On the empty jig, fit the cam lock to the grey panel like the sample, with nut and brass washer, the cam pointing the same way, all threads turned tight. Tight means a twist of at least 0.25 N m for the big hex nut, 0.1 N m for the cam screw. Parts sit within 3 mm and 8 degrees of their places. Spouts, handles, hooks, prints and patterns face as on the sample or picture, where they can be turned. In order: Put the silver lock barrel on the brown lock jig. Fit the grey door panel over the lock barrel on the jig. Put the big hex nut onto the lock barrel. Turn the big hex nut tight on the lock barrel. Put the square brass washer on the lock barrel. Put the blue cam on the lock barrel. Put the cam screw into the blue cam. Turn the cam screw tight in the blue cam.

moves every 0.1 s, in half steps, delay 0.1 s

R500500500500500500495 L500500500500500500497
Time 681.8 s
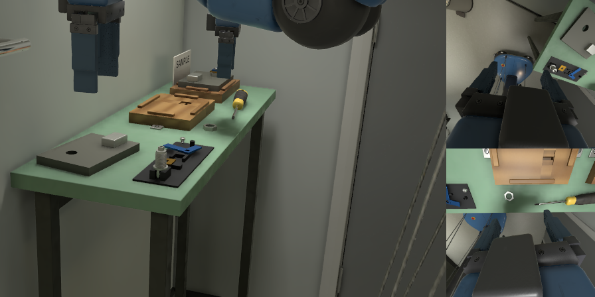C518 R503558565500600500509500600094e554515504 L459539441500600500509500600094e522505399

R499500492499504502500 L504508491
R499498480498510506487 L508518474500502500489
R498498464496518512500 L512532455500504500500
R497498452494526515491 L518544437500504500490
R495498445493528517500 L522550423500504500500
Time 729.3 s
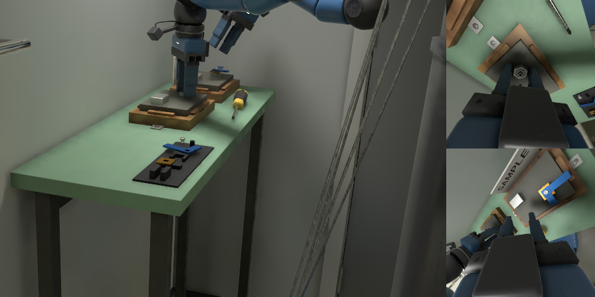C518 R499557636454588488565543563035e580521586 L482577588500600500549500413038e531503527

L500500500501386498500
L501500498500386500500
L501500498500386500500
L500500500500386500500
L500498500500386500500
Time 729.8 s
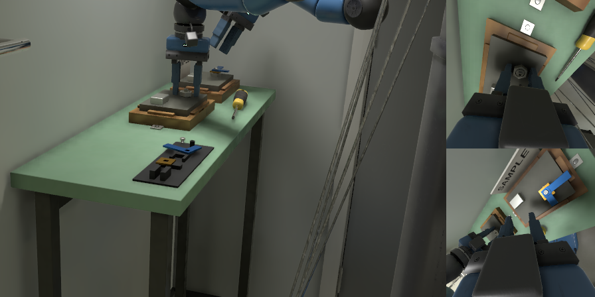C518 R499557636454588488565543563035e580521586 L482577588500600500600500504038e531503527

L500498500500386500500
L500500500500388500500
L500500500500388500500
L500500500500386500500
L500500500500386500500
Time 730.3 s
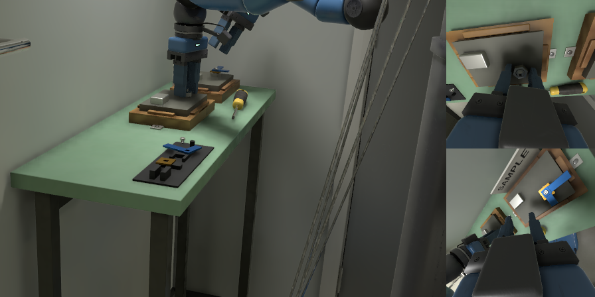C518 R499557636454588488565543563035e580521586 L482577588500600500543500590038e531503527

L500498500500386500500
L501498498500386500500
L500500500502386501500
L500500500502386501500
L500500500501388498500
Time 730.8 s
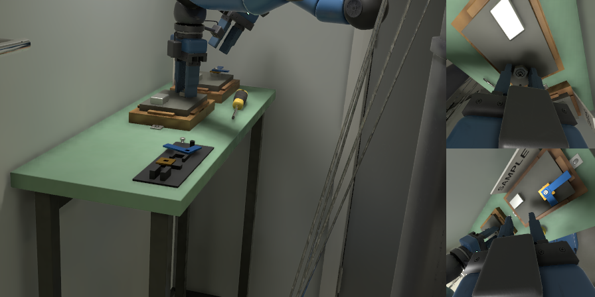C518 R499557636454588488565543563035e580521586 L482577588499600500440500580038e531503527

L501500498501388498500
L500500500500394500480
L502500501500434500500
L502498501500478500500
hold
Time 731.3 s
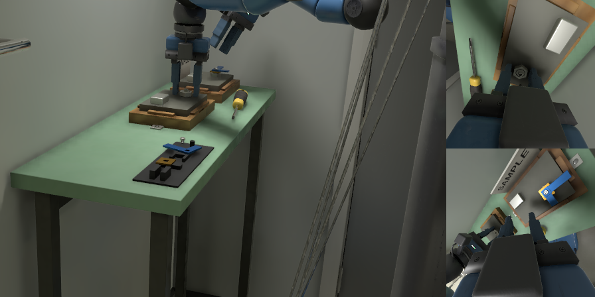C518 R499557636454588488565543563035e580521586 L482577588500600500400500509037e531503527

hold
L500500500500500500500
L500500500500508500500
L500500500500548500500
L500500500500592500490
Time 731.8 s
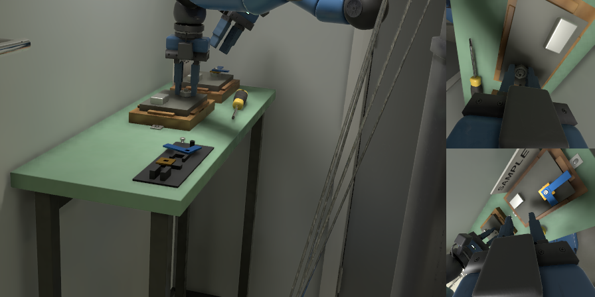C518 R499557636454588488565543563035e580521586 L482577588500600500401500516026e531503527

L500500500500610500500
L500500500500612500500
L500500500500614500500
L500500500502614501500
L500500500502614501500
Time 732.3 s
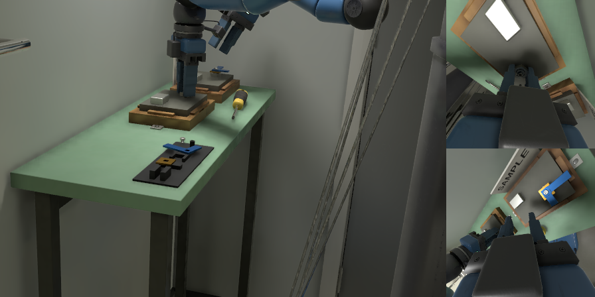C518 R499557636454588488565543563035e580521586 L482577588500600500465500594026e531503527

L500500500500614500500
L500500500500614500500
L500500500500614500500
L500500500500614500500
L500500500500614500500
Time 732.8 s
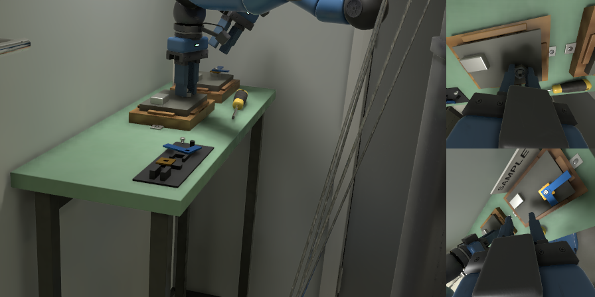C518 R499557636454588488565543563035e580521586 L482577588500600500567500574026e531503527

L500500500500614500500
L500500500500614500500
L500500500500614500500
L502500501500612500500
L503500500500612500500
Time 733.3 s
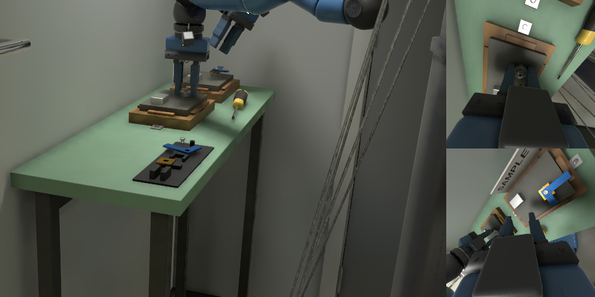C518 R499557636454588488565543563035e580521586 L482577588500600500597500475026e531503527

L501500498500614500500
L501500498500614500500
L501500498500614500500
L501500498498614499500
L501500498498614499500
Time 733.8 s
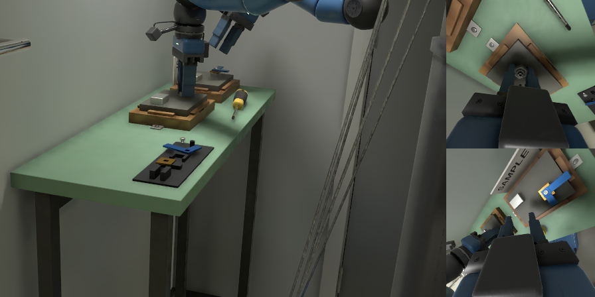C518 R499557636454588488565543563035e580521586 L482577588500600500522500403026e531503527

L501500498500614500500
L501500498500606500512
L501500498500566500500
hold
hold
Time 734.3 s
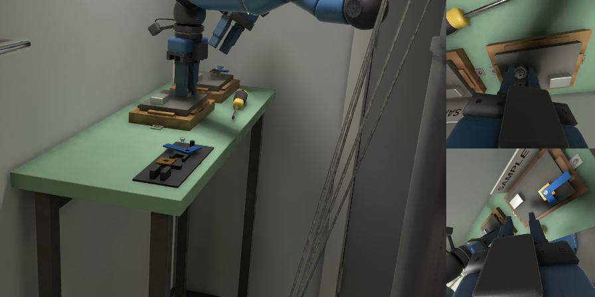C518 R499557636454588488565543563035e580521586 L482577588500600500443500418026e531503527

hold
hold
L499498502500492500500
L499498502500452500500
L502500501500408500500
